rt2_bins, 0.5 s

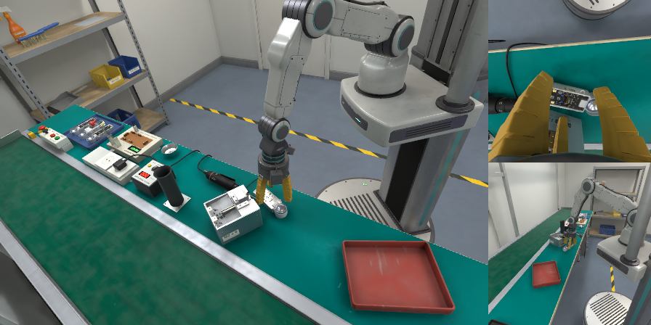R 478 199 792, 12 6 -99, -82 57 -7, 73. Camera 551 774 1452, -1 -75 -66, -98 15 -16

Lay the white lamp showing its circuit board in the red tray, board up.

0 130 129 117 128 128 126 145
